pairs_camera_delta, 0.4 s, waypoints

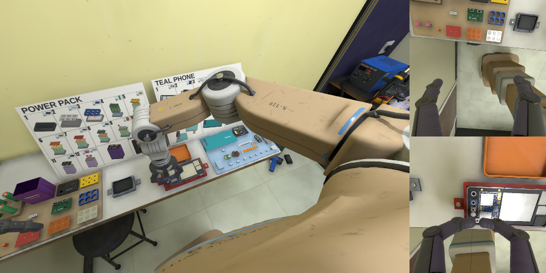R -137 167 625, 1 65 76, 93 -29 24, 4, tips 0 -11 130, 0 10 131. L -423 220 314, 0 65 76, 86 -39 33, 126, tips 0 75 146, 0 -74 147. Base. Head -30 50. Camera 618, 0 -64 -76

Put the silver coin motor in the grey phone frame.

R: position x=-10 y=+5 z=+3 rotation rx=+0.4 ry=-0.4 rz=+0.2 grip=-4 thumb thumb_x=+0 thumb_y=+2 thumb_z=-1 index index_x=+0 index_y=-3 index_z=-2 | L: position x=+1 y=-1 z=+0 rotation rx=-0.1 ry=+0.0 rz=+0.0
